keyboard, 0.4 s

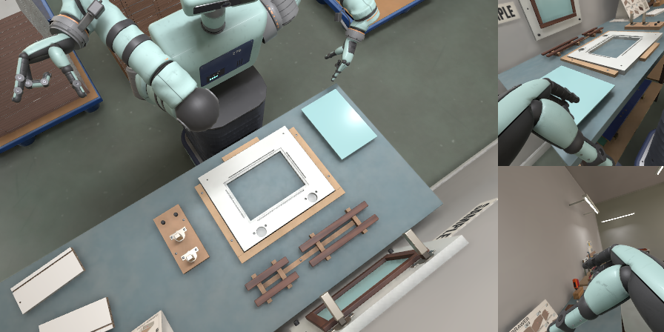R -347 465 303, 22 34 -92, -84 -41 -35, 60, tips 13 -10 103, 13 87 104, 5 37 63. L 297 926 716, -53 84 -8, -15 0 99, 60, tips 13 10 103, 13 -87 104, 5 -37 63. Base. Camera 1027, 0 94 34, 100 0 0

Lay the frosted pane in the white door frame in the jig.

R> d124 r24 s3 k3 e12 j21
